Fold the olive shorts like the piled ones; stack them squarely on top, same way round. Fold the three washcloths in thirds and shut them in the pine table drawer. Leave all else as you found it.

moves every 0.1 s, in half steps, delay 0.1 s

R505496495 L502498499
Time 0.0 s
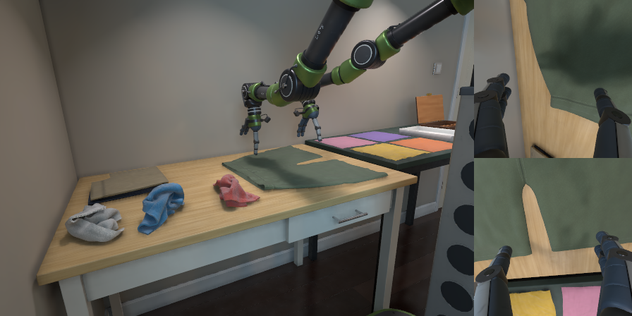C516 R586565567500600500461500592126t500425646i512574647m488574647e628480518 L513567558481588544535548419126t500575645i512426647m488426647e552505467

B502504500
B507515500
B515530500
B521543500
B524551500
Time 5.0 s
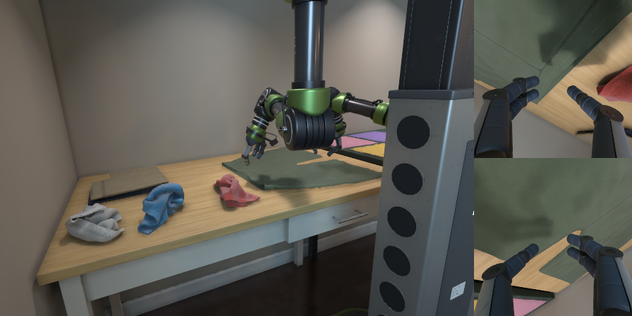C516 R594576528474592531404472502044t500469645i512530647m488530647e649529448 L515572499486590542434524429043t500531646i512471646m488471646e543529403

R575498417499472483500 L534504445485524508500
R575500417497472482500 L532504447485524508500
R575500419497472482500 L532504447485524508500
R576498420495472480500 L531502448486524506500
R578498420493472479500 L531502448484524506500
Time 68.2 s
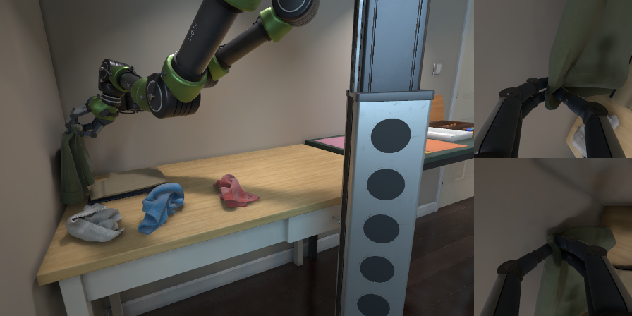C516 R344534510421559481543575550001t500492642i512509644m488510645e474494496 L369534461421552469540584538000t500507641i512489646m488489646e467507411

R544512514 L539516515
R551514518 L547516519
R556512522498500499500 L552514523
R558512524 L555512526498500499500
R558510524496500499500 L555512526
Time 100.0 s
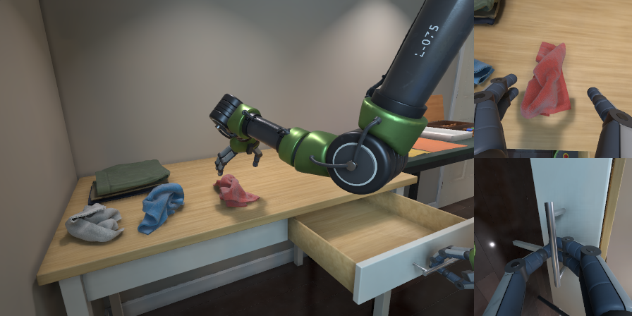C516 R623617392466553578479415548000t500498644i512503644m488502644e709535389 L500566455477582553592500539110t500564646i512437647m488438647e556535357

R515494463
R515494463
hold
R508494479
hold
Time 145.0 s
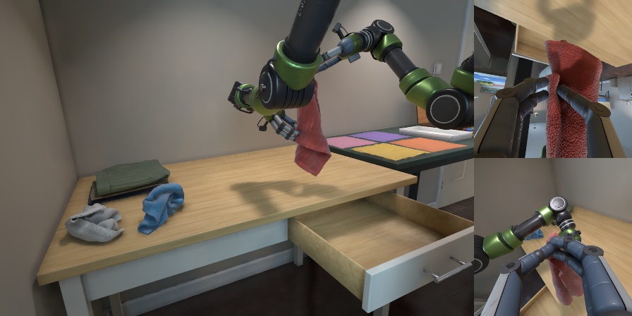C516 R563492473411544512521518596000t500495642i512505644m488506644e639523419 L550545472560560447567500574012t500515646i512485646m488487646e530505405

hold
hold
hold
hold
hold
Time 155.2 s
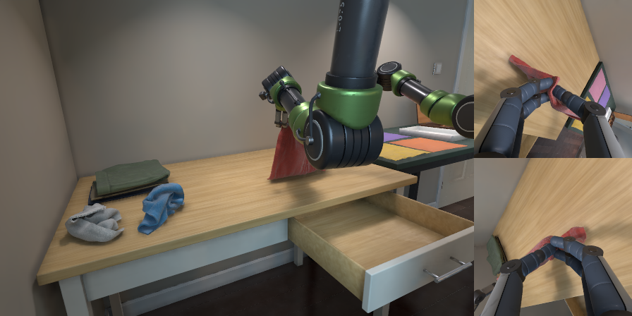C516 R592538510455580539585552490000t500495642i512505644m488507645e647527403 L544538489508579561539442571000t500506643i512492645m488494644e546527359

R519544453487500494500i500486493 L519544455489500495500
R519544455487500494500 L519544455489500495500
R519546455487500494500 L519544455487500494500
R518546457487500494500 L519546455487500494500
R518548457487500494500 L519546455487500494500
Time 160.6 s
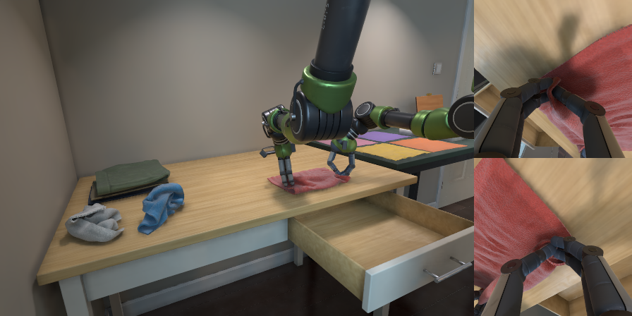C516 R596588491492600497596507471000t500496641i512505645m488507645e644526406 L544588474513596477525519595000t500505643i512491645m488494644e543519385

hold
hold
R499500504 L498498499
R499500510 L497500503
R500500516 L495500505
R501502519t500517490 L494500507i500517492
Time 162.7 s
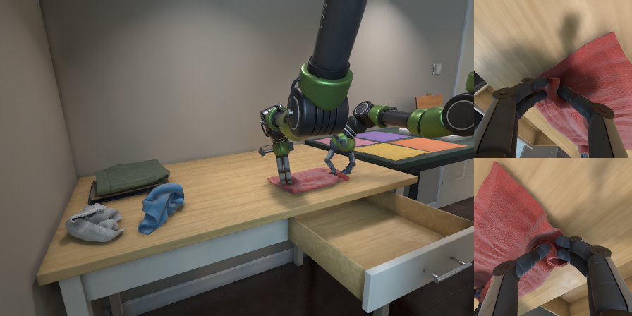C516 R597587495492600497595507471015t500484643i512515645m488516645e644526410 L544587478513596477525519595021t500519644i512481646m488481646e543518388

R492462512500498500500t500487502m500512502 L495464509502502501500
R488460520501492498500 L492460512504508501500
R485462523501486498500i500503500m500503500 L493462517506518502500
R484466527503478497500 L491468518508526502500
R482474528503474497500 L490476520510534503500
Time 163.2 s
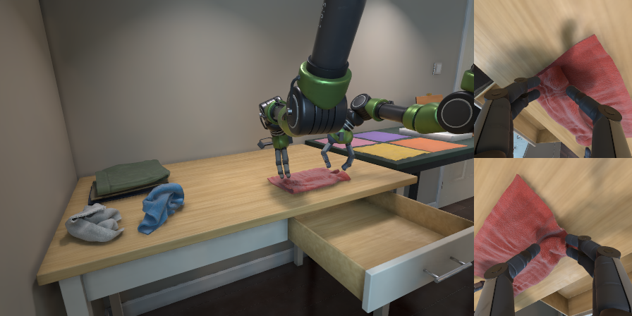C516 R594581499493600497597506477039t500471645i512527647m488528647e642524414 L542580481511597479532517593040t500529646i512472646m488473647e542517390

R481478530504472495500 L490480522512536501500
R481484532504470495500 L490484522512538501500
R481486532503470497500 L489488524512538501500
R480490534503470497500 L489494524512538503500
R478494533503470497500 L489496524512538503500
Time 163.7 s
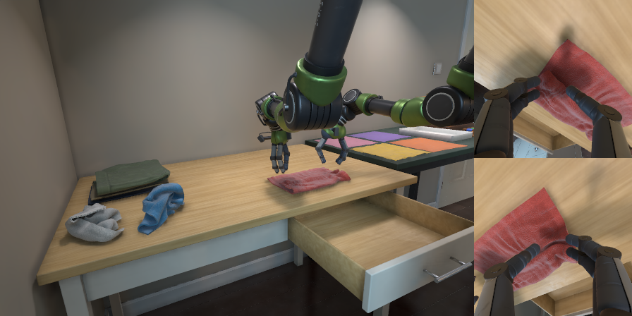C516 R591578506496600498600504496040t500471645i512528647m488528647e638521424 L540577486505599485554510584040t500529646i512472646m488472647e541515394

R478498533504470495500 L491500524512538503500
R481500532502470494500 L491500524512538501500
R481500532504470495500 L489502524514538502500
R481502530503470497500 L489504524514538502500
R484504529503470497500 L490506522512536501500
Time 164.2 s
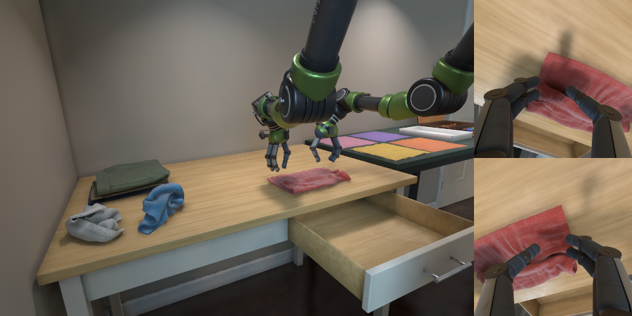C516 R587578512500600499599500516040t500471645i512528647m488528647e634515434 L538578491500600492573505568040t500529646i512472646m488472647e540512398

R487504525503474497500 L490506520510532501500
R490504520503476497500 L491506516510528501500
R492504512501482498500 L492504512508522502500
R495502509501486498500 L496502507506516502500
R497500503
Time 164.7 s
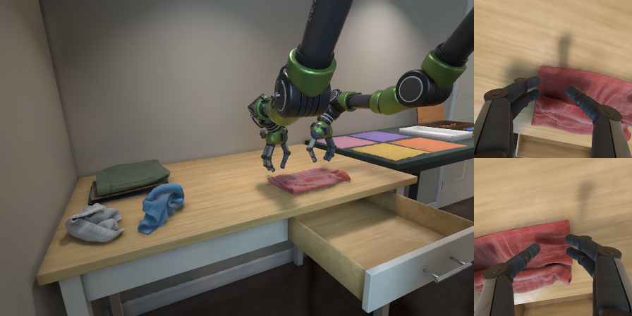C516 R585579517502600500595498531040t500471645i512528647m488528647e631510441 L536579495498600498584502554040t500529646i512472646m488472647e538509402

hold
hold
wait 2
R501506498 L501506498
R500514500500498500500 L501514498
R500526500 L500526500500498500500
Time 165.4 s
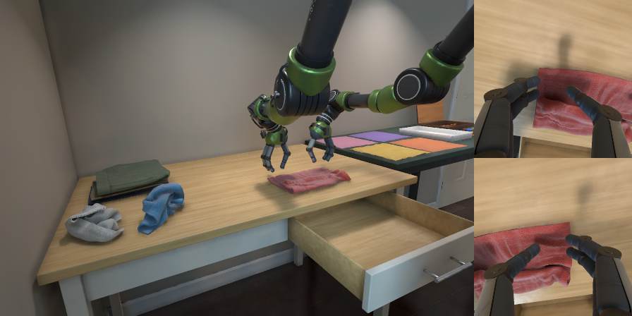C516 R585580517502600501594498533040t500471645i512528647m488528647e630509442 L536580495498600499585502552040t500529646i512472646m488472647e538509402

R499536502502496501500 L502536501
R499542502502494501500 L502542501500496500500
R499544502500494500500 L502546501502496501500
R499538502500494500500 L502540499502496501500
R500530500 L501530498502496501500
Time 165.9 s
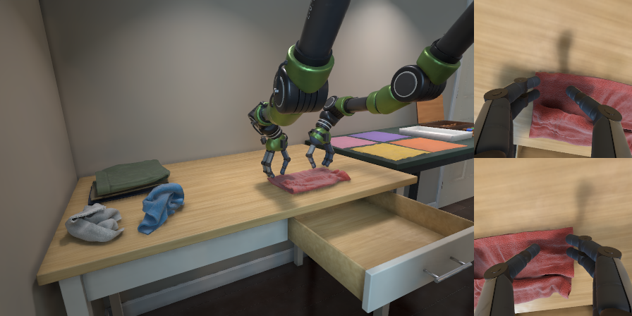C516 R585587518502600501593498536040t500471645i512528647m488528647e629506446 L537587495498600498584502554040t500529646i512472646m488472647e538507405

R501518498 L501518498
R499508498502498501500
hold
hold
hold
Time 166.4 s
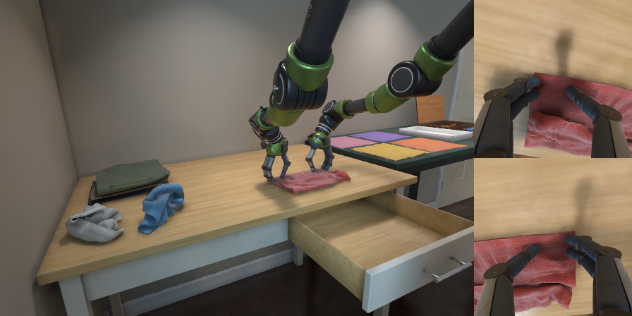C516 R584590518502600501593498538039t500471645i512528647m488528647e628504448 L537590496498600499584502555040t500529645i512472646m488472647e538506406

Ri500501500
Rt500501500i500499500m500499500 Lt500499500m500501500
R499504496t500506499i500495499m500495499 L501506498t500494499i500505499m500505499
Rt500512497i500490498m500490498 L502506499t500487497i500510498m500510498
R497506495t500520493i500483495m500484495 L504506499t500479493i500516496m500517496
R497504495t500524491i500481494m500481494 Lt500475490i500519494m500519494
R495502495t500518493 L503504497t500481492m500515495
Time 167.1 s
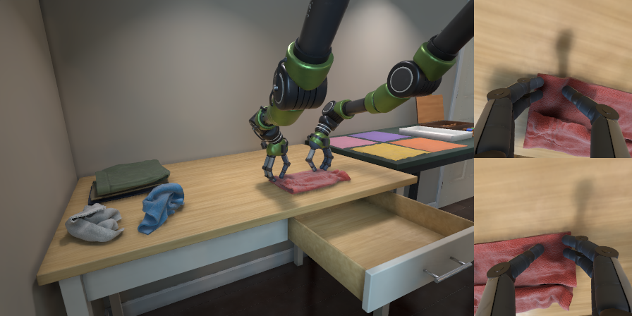C516 R584591518502600501593498538014t500485641i512516644m488517644e628504448 L537591496498600499584502555015t500515642i512483644m488483644e538505406

R495498495t500508498i500492499m500492499 L504500499t500491497i500509498m500509498
R495498495t500500502i500497501m500498501 L504498499t500498502i500503501m500503501
R496498493t500498504i500499502m500500503 L504498499t500500502i500501501m500502501
R495498495t500496504i500501502m500502503 L504500499t500500502i500502501m500502501
R495500495 L506500500
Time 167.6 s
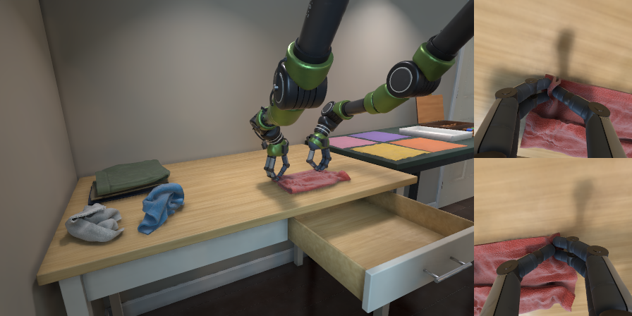C516 R583591518502600501593498538000t500493640i512509643m488509643e628504448 L538591496498600499584502555002t500508641i512488644m488489644e538505407

R495500495t500497502i500501501 Lt500500501
R495502495i500500501 L506502500t500497499i500505499m500505499
R495502495 L506502500t500495499i500506499
R495502495t500501500i500498500m500498500 L506502500t500492496i500509497m500508497
R495502495t500506498i500494498m500494499 L506502500t500488495i500511496m500511496
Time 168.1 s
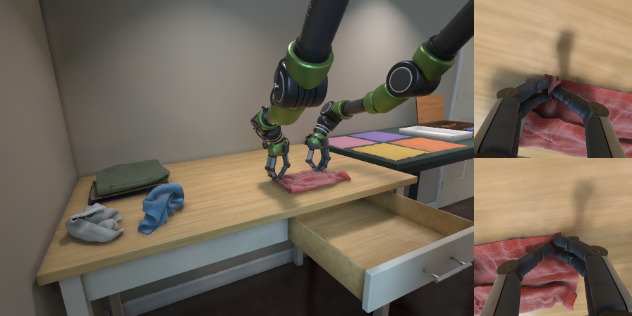C516 R582590518502600502593498538002t500491642i512510645m488510644e627504448 L539591497498600499583502555001t500508642i512489645m488490644e538505407

R495502495t500511495i500490496m500490496 Lt500484492i500515494m500515494
R495502495t500515493i500487495m500487495 L504502499t500483491i500516493m500515493
Rt500512494 L504502499m500516493
Rt500510495i500491496m500491496
Rt500508497i500492497m500492497
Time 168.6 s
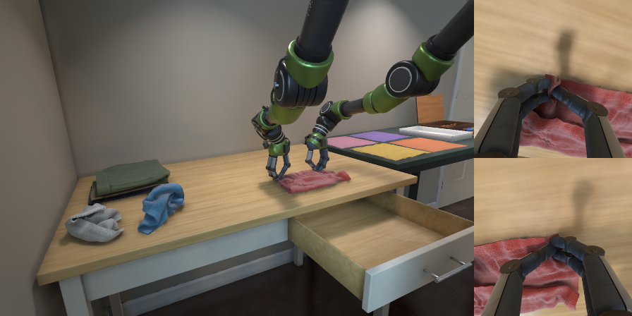C516 R581590517502600502593498538000t500496641i512506644m488506644e627504447 L539591498498600499583502555000t500507642i512490645m488491644e539504408

Rt500506498i500493498m500494498 Lm500515493
Rt500510495i500490496m500490496 Li500516493
Rt500516491i500485493m500485493 Lt500483491
Rt500517490i500484492
Rm500485493 Lm500516493
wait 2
R499496496
R500488494t500512493i500489494m500490495
R494484492t500498501i500501500m500502500
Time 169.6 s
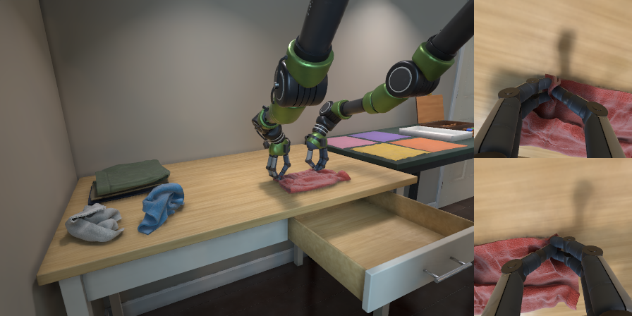C516 R581590517502600501593498538000t500499640i512503644m488504644e627505447 L539591498498600499583502555000t500507642i512490645m488491644e539504408

R488480490501498498500t500488504i500509502m500508502
R480482490t500477505i500519503m500519503
R477486487501498496500t500488504i500509502m500509502
R473492486t500487502i500513501m500513501
R473496486501498498500t500487500i500514500m500513500
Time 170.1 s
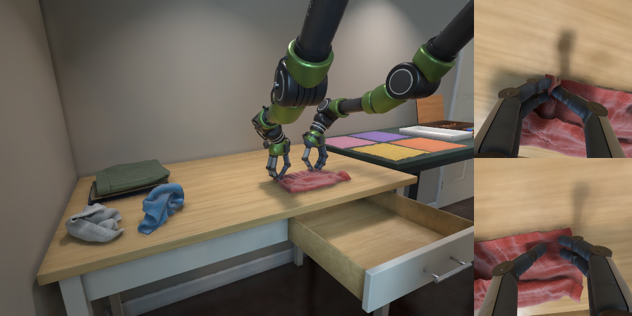C516 R578587515503600502592496539019t500481645i512517646m488518646e625506445 L539591498498600499583502555000t500507642i512490645m488491644e539504408

R480500490
R487506494t500492500
R493510496m500504500
R497514497
R499514498
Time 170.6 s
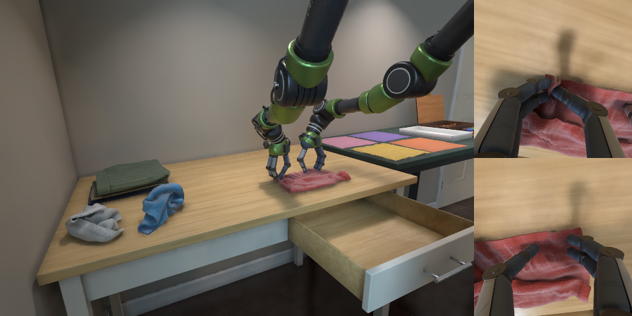C516 R575589514504600502592496539044t500469646i512530646m488530646e624505446 L539591498498600499583502555000t500507642i512490645m488491644e539504408

R501514498
hold
hold
R503506497
hold
Rt500498500
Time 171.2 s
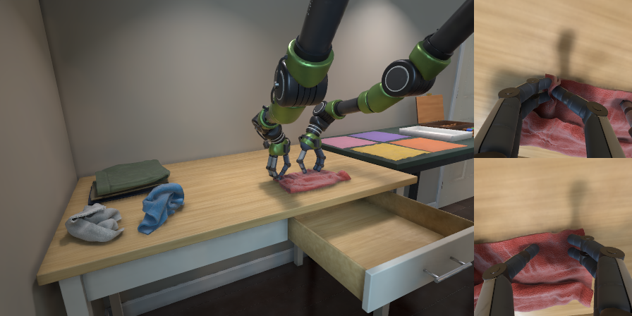C516 R574590514503600502592497539044t500469645i512530646m488530646e623504447 L539591498498600499583502555000t500507642i512490645m488491644e539504408

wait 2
Rt500502500i500498500m500498500
R505506497t500509499i500493499m500493499
Rt500518495i500486497m500486497
R506506500t500527490i500479494m500479494
R506504500t500523491i500481494m500481494
R506500500t500513496i500488497m500488497
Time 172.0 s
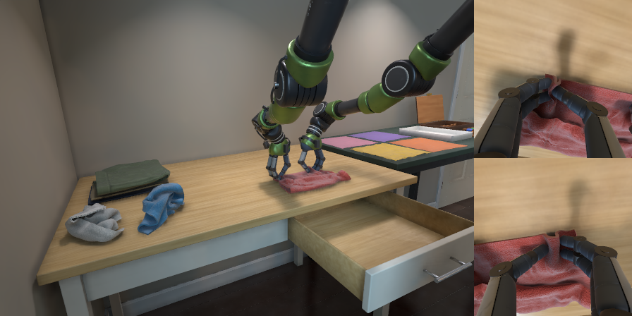C516 R575591515503600502592496539002t500493637i512512642m488512642e623504447 L539591498498600499583502555000t500507642i512490645m488491644e539504408

Rt500502502i500496501m500496501
R504498499t500499503i500499501m500499501
R504498499t500496504i500501502m500501502
R506500500t500493504i500504502m500505502 Li500516493
Rt500490505i500506503m500507503
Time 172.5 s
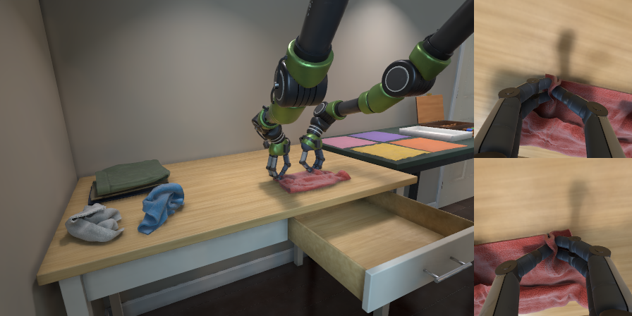C516 R576590515504600502592496539007t500488642i512513644m488513644e624504447 L539591498498600499584502555000t500507642i512490645m488491644e539504408

R507500498t500493503m500505502
R505502497t500498501i500501501m500501501 Lt500482490
R505504497t500504499i500497499m500496499
R505504497t500510496i500492497m500491497
Rt500516493i500487495m500487495
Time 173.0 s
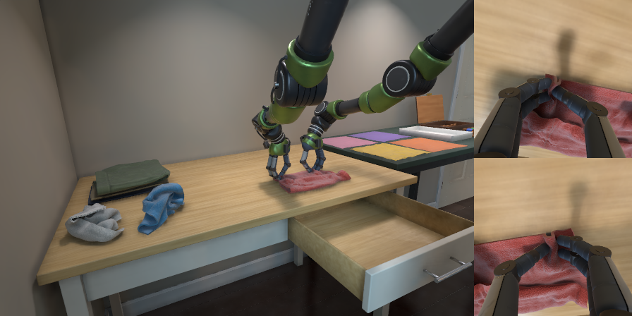C516 R576590515504600502592496539007t500488643i512513645m488512645e624504447 L539591498498600499584502555000t500507642i512490645m488491644e539504408

R505502497t500519490i500484494m500484494
R506500500t500517491m500486494
Rt500517491i500486494m500486494
R506500500
hold
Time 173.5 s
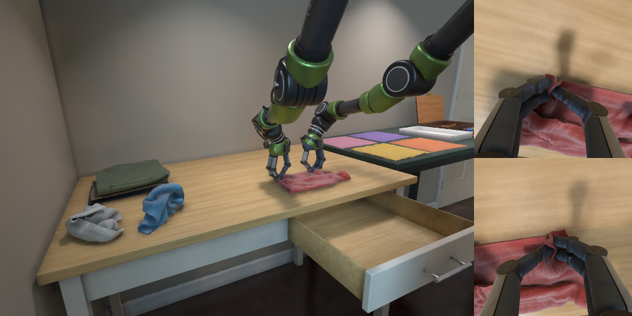C516 R577591515503600502592496539000t500492641i512508644m488508644e624504447 L539590498498600499584502555000t500507642i512490645m488491644e539504408

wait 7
R505496495502500501500 L502498492502500501500
R507490491506500502500 L503494488504500499500
R510482488509500505500 L504486485508500500500
R511474482512500508500t500517491 L505478481515500500500
R513466475518500511500m500486494 L507468475522500502500
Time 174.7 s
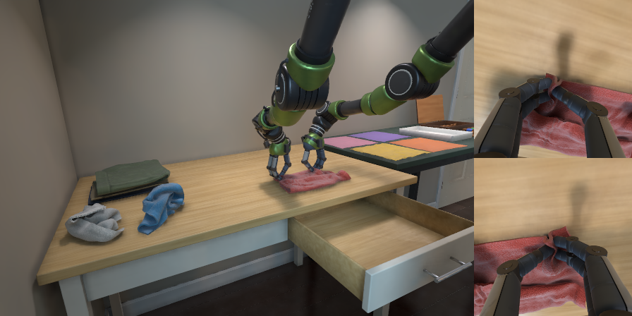C516 R578589515502600504592496539000t500492641i512508644m488508644e627509442 L540590497498600502584501555000t500507642i512491645m488491644e539508403

R515462469523500515500 L508462471529502502500
R515462467526500518500i500486494 L509462467534502503500
R515464467530498519500 L511466468536502504500
R513470468532498519500 L511472470538502504500i500516492
R513474468532498519500t500518491 L510476472538504504500
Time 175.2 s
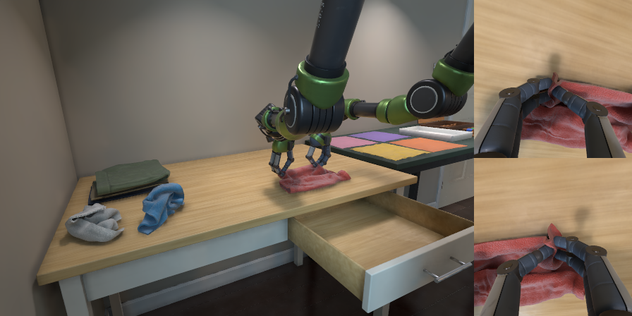C516 R580583510492598520592500539000t500492641i512508644m488508644e635520424 L542583492497598522584491553000t500507642i512491645m488492644e542520384

R512478470532498519500 L508478471539504503500
R512482470531498521500 L508482473539504503500
R512484470532498519500i500485493m500485493 L508484473539504503500
R512488470532498519500 L509488474538506504500
R514490471532498519500 L509490474538506504500
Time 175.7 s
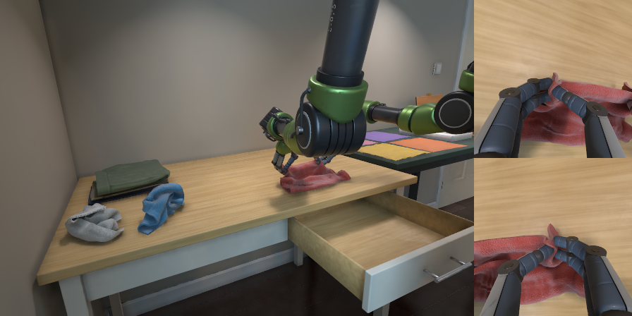C516 R582579505479589540591503541000t500493641i512508644m488508644e643526408 L543579488496589546586480547000t500507642i512491645m488492644e545525368

R514492473532496519500t500518490 L509494474538508504500
R514496473532496519500 L509496476538508504500
R512498472532496519500 L509498476538508506500
R512502472532496519500 L507502475538508506500
R512504472532496519500 L508504473538508506500
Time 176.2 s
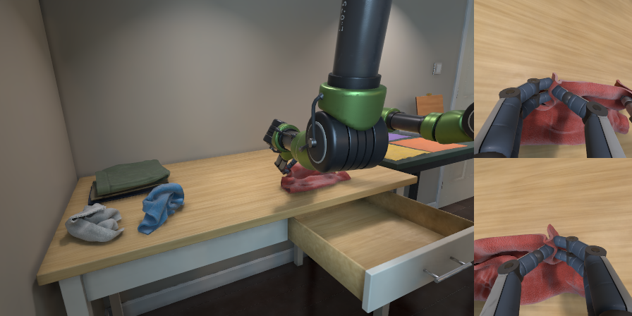C516 R584578500467576556590506544000t500493641i512508645m488508644e648528394 L545578484496575567589472537000t500507642i512491645m488492644e547528355

R512506472533496517500 L507506475538508506500i500516493
R512510472533496517500 L509508476538508506500
R512512472533496517500 L509512476537508508500
R512514472533496517500 L509512476537508508500
R512516472534496518500 L509516474536506512500
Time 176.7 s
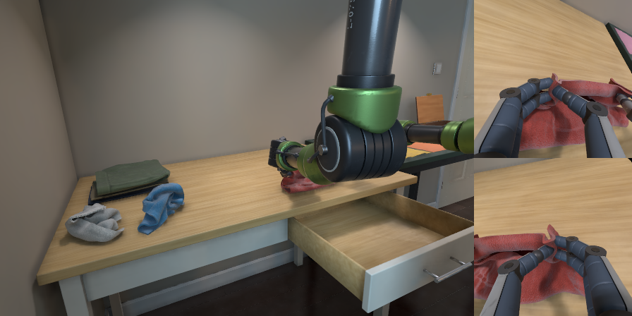C516 R586579495457558570587507548000t500493641i512509645m488508644e652528384 L547579480497556583592468524000t500507642i512491645m488493644e548528348

R512520470535498516500 L509518474537504515500
R515524467537498517500 L512522470537502515500
R516526465536500514500 L513524468536500514500i500516492
R516526465532500513500 L513522468532500513500
R515522467526500509500 L510520472526500511500
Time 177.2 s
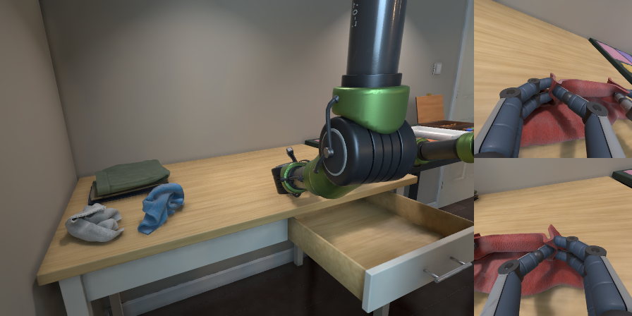C516 R588583490451535580586505551000t500493641i512509645m488508644e653527379 L549583475495534594595472515000t500507642i512491645m488493644e549528345

R512518472519500507500 L509516476518500509500
R510512478513500506500 L505512481513500506500
R506506485
R503502490504500501500
R501500496 L501500496
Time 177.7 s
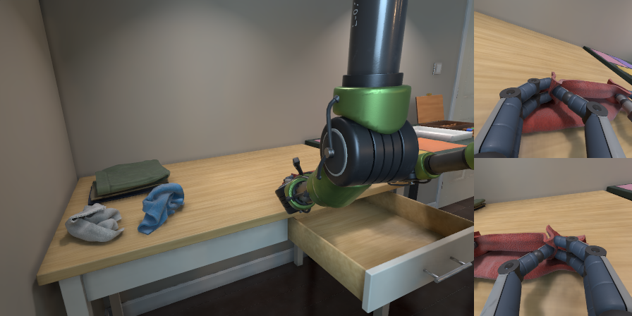C516 R590585486450524583586504551000t500493641i512509645m488508644e653527377 L550585471494524597596475512000t500507642i512491645m488493644e549528345

hold
hold
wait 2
R503500497t500515492i500487493m500487494 L500500494t500484491i500514493m500512494
R508500494t500505498i500495497m500496498 L498502491t500494497i500505497m500503498
R514500496t500486503i500511501m500512502 L493502488t500513502i500489501m500487502
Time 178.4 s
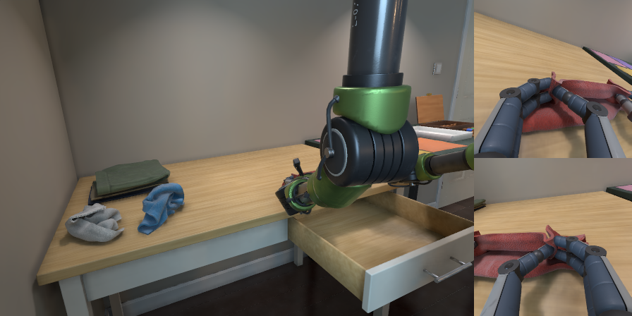C516 R590586485450524583586503551000t500493641i512509645m488508644e653527377 L550586471494523597596475512000t500507642i512491645m488493644e549528345

R518500497t500488504i500509502m500509503 L489500487t500511504i500492502m500490503
R521498498t500478504i500518502m500518502 L485498486t500521504i500482502m500480503
R524498496t500491502i500507501m500507501 L486498484t500509502i500493501m500485503
R526496489t500488500i500511500m500512500 L490496476t500512500i500488500m500477502
R527494478t500498500i500503500m500503500 L497496468t500502500i500498500m500484502
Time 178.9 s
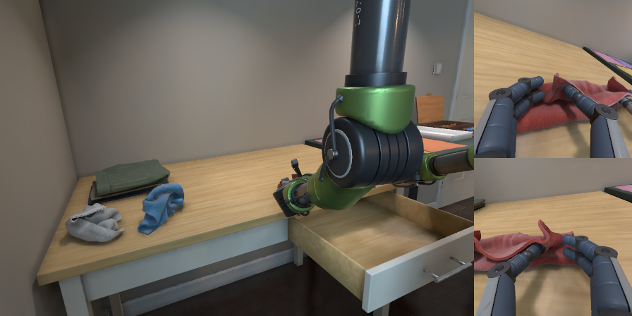C516 R594586485450524583586503551033t500474646i512524647m488524647e653527376 L548585468494523597596475512031t500526646i512476647m488478646e549528343

R522492473t500490500i500511500m500511500 L501494467t500509500i500490500m500476500
R516490473t500490500i500511500m500510500 L507492469t500510500i500489500m500475499
R511484476496502499500t500491500 L510488472496498501500i500490500m500478498
R509482476491502495500 L512486472490498499500m500483498
R508480477482502491500i500502500 L511484474477496500500m500490499
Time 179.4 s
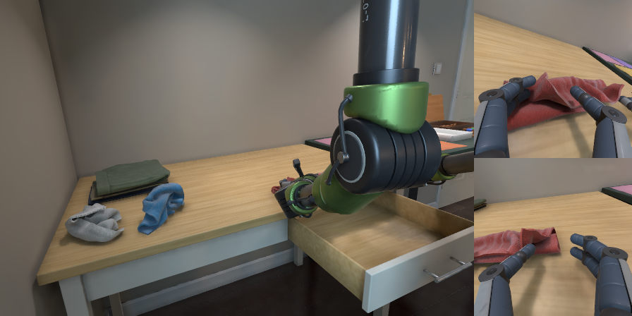C516 R598584480450526583586503551056t500463645i512536647m488536647e654526370 L549584463494525597596476513062t500537646i512464647m488453645e551527336

R507480481473502484500 L510480478468496497500m500496500
R506478485467504483500m500501500 L509478482461494497500m500501501
R505478489464506480500 L506476485459494499500m500504501
R506478493464506480500 L505476491459494499500m500507501
R505478497464506480500 L504478495459492499500m500510501
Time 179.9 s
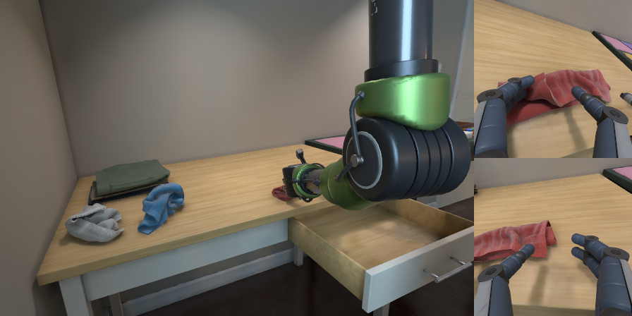C516 R599580477456547577588503548057t500462645i512537647m488537647e655524364 L551581459491547588596479521063t500538646i512463647m488453646e551526328

R502480499464504480500 L502478499457492498500m500510501
R501480502464504480500 L502480501457492498500
R500480506462506479500 L499480502456494500500
R499480510462506479500 L499480504456494500500m500502500
R496480515462506481500 L498482508456492500500
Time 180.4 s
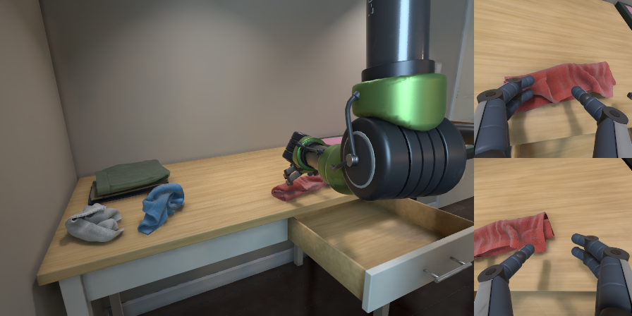C516 R599577478467570563590503544057t500462645i512537647m488537647e656525368 L551577459488570571594486530058t500538646i512463647m488462647e550527330

R495482517462506481500 L497482510457492498500
R494482521462506481500 L496482513457492498500
R494482523464504480500 L495482517457492498500
R494482523468504481500 L493482517461494499500
R494484521471504484500 L494484515465494500500
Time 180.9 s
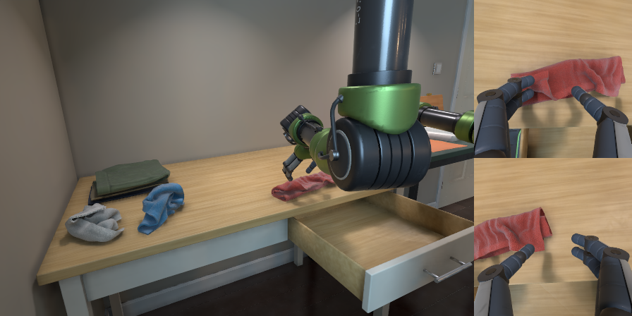C516 R598574481479587545591501541057t500462645i512537647m488537647e653528381 L551574462486587548593495537058t500538646i512463647m488462647e549528343

R495486517477504487500 L495488511471496500500
R496490513482502491500 L497490510479496500500
hold
R499496502495500496500 L499496502494498500500
hold
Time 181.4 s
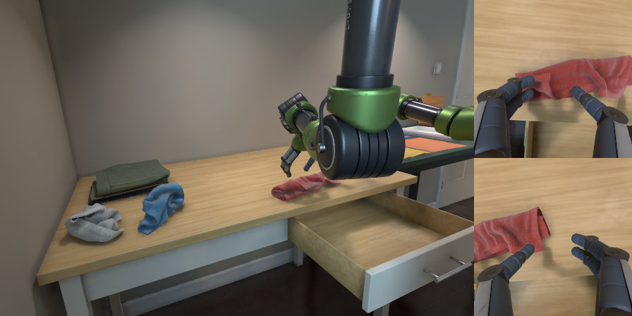C516 R598573484485593535592500539057t500462645i512537647m488537647e650528390 L550573464485592535592500539058t500538646i512463647m488462647e548528351

hold
hold
hold
R494498500498500499500t500501500i500499500m500499500 L500498500499498498500t500509500i500491500m500492500
R489498501499498498500 L498496501497494497500t500517500i500483500m500484500
R481498503495496496500 L495494503495488496500t500516500i500484500
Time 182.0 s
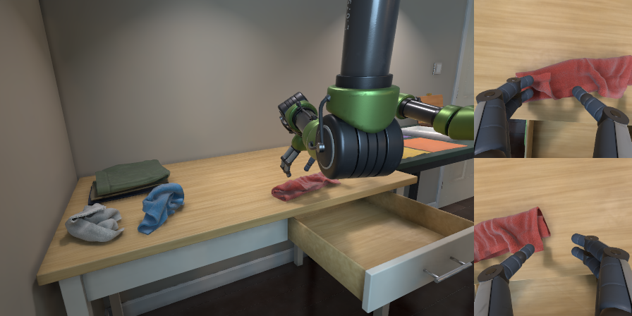C516 R597573484486593534592500540056t500463646i512536647m488536647e650528391 L550573464485593533591500541078t500549646i512453647m488453647e548528352

R472498503493494494500 L492492506490484497500
R463498504490494493500 L490492507487476496500
R457500505488492492500 L488492507485472496500
R455502506486490492500 L488492507483468493500
R455504504486490490500 L488494507483466493500
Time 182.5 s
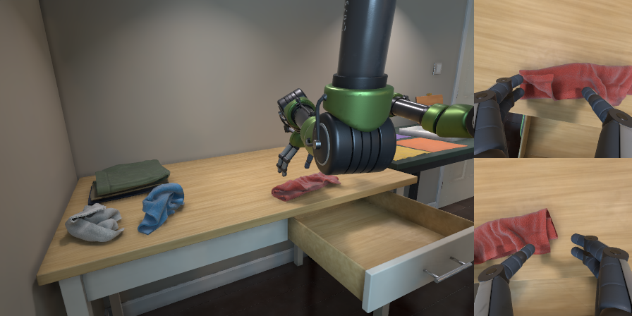C516 R590573485488595527590498544056t500463646i512536647m488536647e646528398 L548572465484596523584501554091t500555646i512447647m488447647e548527357

R458506503486490490500 L488496507481466493500
R460506503486490490500 L488498505481464493500
R462510502486488490500 L489500503481464495500
R464512502486488490500 L489502503481464495500
R466514501484488489500 L491504502481466495500
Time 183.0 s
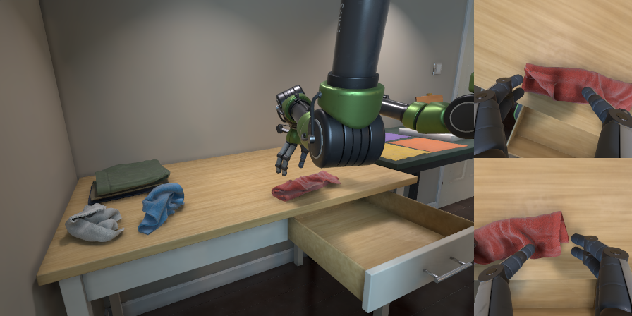C516 R583575486494598517586497551056t500463646i512536647m488536647e641526408 L545572466484599507570506572091t500555646i512446647m488447647e547526364

R471516500484490489500 L491506502483466493500
R475518501484490489500 L492510500483466493500
R477520500486490490500 L492512500483464493500
R480522498486490490500 L492516498481464493500
R480526498486490492500 L493520496483466493500
